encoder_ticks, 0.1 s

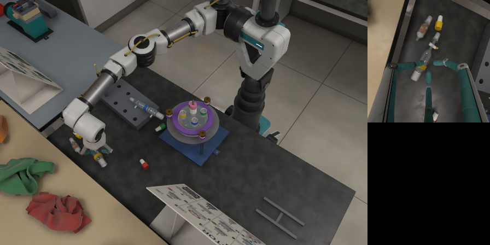R joints 101 11 -102 29 -98 93 21, 778 -210 59, -3 -34 -94, -100 7 0, 30, tips 0 -21 200, 19 11 200, -19 11 199. Torso joints 227. Base. Camera 902 499 1130, -37 -43 -82, -74 68 -2
3195,2173,889,2376,935,3107,2290,30,0,-21,200,19,11,200,-19,11,199,227,0,0,2048

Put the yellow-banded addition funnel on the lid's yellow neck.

3195,2174,889,2377,935,3107,2290,31,0,-26,200,19,11,200,-19,11,200,227,0,0,2048
